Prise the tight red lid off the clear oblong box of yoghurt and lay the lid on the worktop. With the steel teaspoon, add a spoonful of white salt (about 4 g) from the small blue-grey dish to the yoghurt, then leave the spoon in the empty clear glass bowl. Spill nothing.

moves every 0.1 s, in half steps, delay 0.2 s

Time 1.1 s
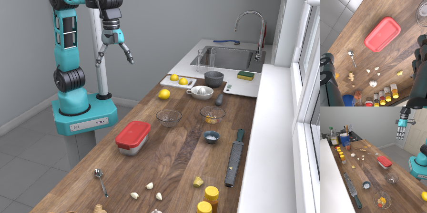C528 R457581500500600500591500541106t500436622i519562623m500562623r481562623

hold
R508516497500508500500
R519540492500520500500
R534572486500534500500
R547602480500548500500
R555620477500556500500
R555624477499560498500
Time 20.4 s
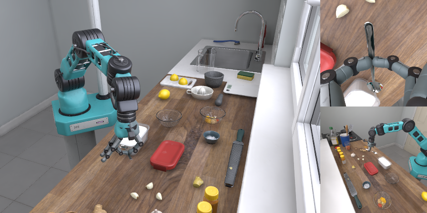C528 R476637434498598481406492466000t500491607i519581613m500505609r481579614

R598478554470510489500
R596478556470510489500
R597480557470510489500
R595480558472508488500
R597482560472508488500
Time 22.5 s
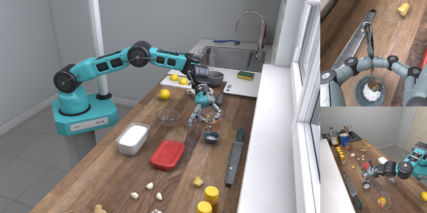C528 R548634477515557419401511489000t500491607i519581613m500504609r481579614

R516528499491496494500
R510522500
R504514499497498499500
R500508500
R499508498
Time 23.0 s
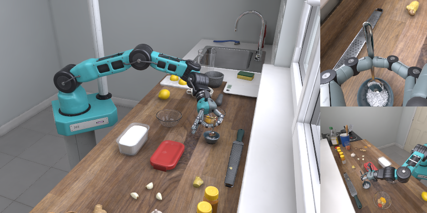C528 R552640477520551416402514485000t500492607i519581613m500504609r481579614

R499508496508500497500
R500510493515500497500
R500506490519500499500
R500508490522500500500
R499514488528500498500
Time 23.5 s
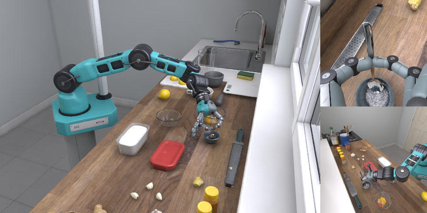C528 R552643476521555419402515485000t500492607i519581613m500504609r481579614

R498518489531500496500
R500512493522500497500m500495497
hold
hold
hold
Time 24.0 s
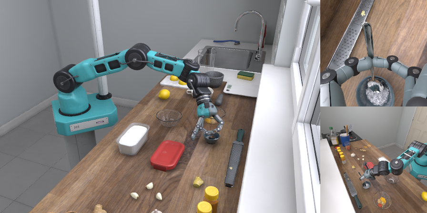C528 R552646474522571433403520489000t500492607i519581613m500504609r481579614

hold
hold
hold
hold
hold
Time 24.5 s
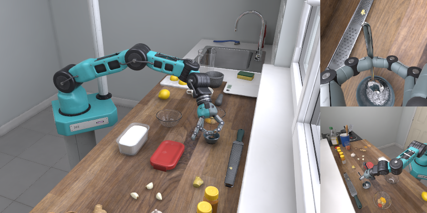C528 R552646474522571433403520489000t500492607i519581613m500504608r481579614

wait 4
R500502500
R500504500
hold
R500502500
hold
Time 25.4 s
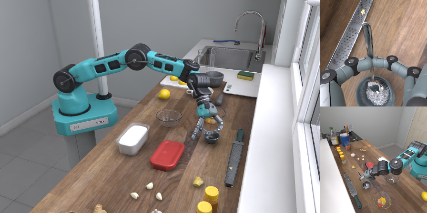C528 R552647474522571433403520489000t500492607i519581613m500504608r481579614

hold
hold
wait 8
R500502500
R500504500
hold
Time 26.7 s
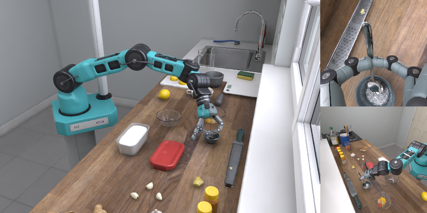C528 R552647474522571433403520489000t500492607i519581613m500504608r481579614

R500502500
hold
hold
hold
hold
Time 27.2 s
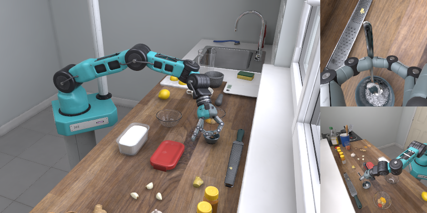C528 R552648474522571433403520489000t500492607i519581613m500504608r481579614

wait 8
R500504500507500500500
R499506498513500498500
R499508496516500499500
R501510497516500499500
R501512502518498498500
R499512503518498498500
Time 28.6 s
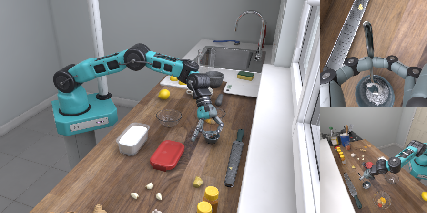C528 R552649474522576439403521491000t500492607i519581613m500504608r481579614

R499510503516500499500
R501508504514500500500
R500506507513500498500
R500504507512500499500
R501502504512500499500
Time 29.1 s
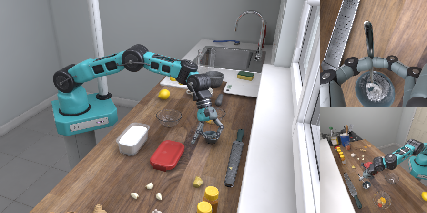C528 R552651475523584451403523494000t500492607i519581613m500504608r481579614

R500504500513500498500
R498504497518500495500
R497504495522500493500
R497506492528500491500
R497508492531500489500
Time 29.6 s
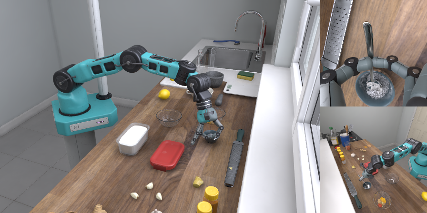C528 R552653476525589462403526497000t500492607i519581613m500504608r481579614

R492504488531500489500
R489496491529502490500
R486490490523502491500
R483486490518500495500
R483484490515498497500
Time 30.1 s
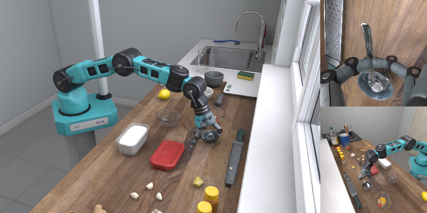C528 R550654474532593485406533506000t500492607i519581613m500503608r481579614

R485486489511500498500
R490492492506500498500
hold
R500500500
hold
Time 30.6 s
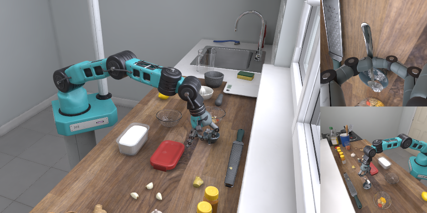C528 R547650472535594496407535510000t500492607i519581613m500503608r481579614

hold
R499486503498492501500
R496470505496486501500
R486454500496484501500
R474448494497488502500
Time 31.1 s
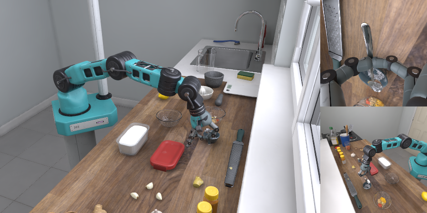C528 R547649472535594496407535508000t500492607i519581613m500503608r481579614

R454466490502502503500
R438490494507514503500
R427502496508518502500
R427504499508516502500
R424504499507516503500
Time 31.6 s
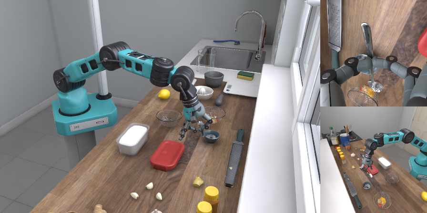C528 R538641471534594497406534505000t500492607i519581613m500503608r481579614

R426506497507516503500
R426504497504512502500
R427502496504508502500
R428496498504506502500
R428492498504506502500
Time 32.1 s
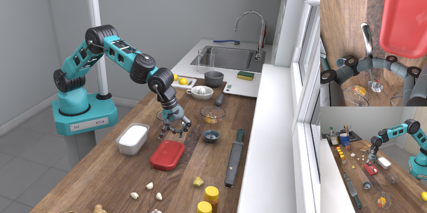C528 R518642470532595498407532520000t500492607i519581613m500503608r481579614

R431482498504504502500
R433478497504504502500
R432484496502506503500
R427494496502506503500
R427500496504506502500
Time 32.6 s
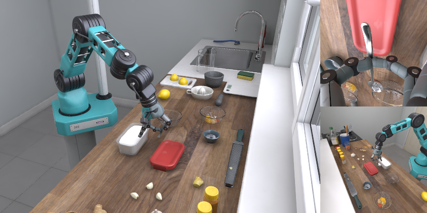C528 R499639469531595500408530525000t500492607i519581613m500503608r481579614

R427502496504506502500
R427506496502506503500
R428510498502506503500
R433520497
R438524498499502503500
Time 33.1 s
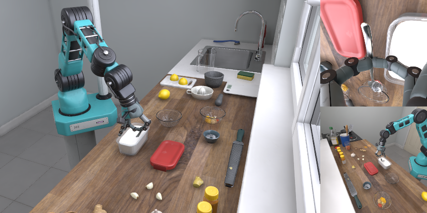C528 R480639468529596500409527531000t500492607i519581613m500503608r481579614

R460510501486500507500
R482490505471500510500
R497478509463500513500
R500476507461500514500
R504476509461500514500
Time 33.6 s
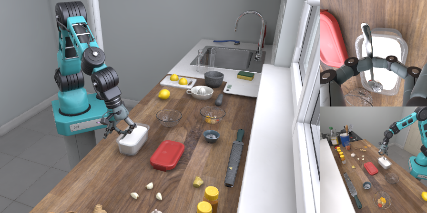C528 R467641468525596490408526530000t500492607i519581613m500503608r481579614

R505478511463502513500
R506480513463502513500
R506480515463500513500
R507482517463500513500
R508484519463502513500
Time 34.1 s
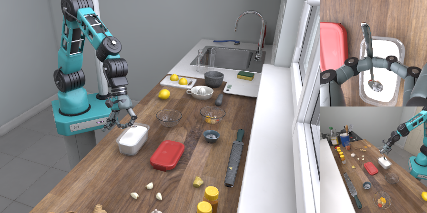C528 R468635470513590458406525522000t500492607i519581613m500503608r481579614

R507486522461502514500
R507486522461500514500
R507488522463500513500
R509490523463500513500
R508490526463500513500
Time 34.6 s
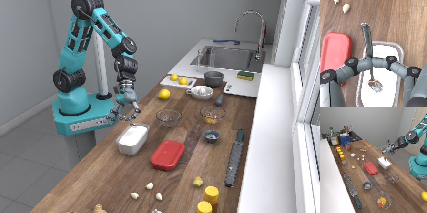C528 R469631474504571430403519514000t500492607i519581613m500503608r481579614

R509490523463500513500
R508492519468502510500
R507496514478502507500
R501498509488500503500
R499500503
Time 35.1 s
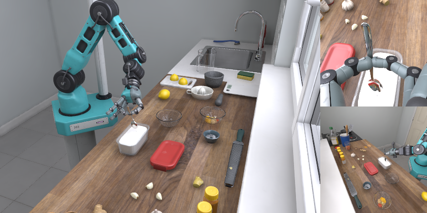C528 R471627480498545411401513509000t500492607i519581613m500503608r481579614

hold
hold
hold
hold
hold
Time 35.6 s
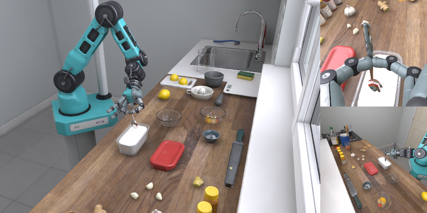C528 R471627481497540408401512508000t500492607i519581613m500503608r481579614

hold
hold
hold
hold
hold
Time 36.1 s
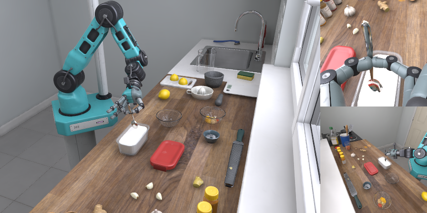C528 R471627481497540408401512508000t500492607i519581613m500503608r481579614

hold
hold
hold
hold
hold
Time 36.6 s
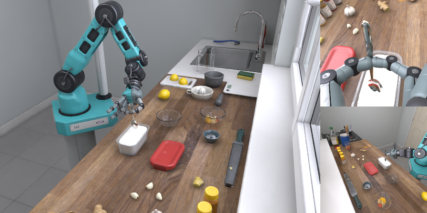C528 R471627481497540408401512508000t500492607i519581613m500503608r481579614

hold
hold
hold
R494490487504500502500
R487480470511500502500
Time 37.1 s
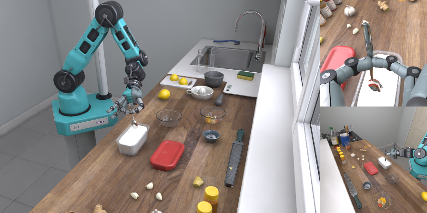C528 R471627481497540408401512508000t500492607i519581613m500503608r481579614

R482478452523500501500
R481484440531500503500
R479492434536500502500
R479502434538498503500
R477508434538496503500
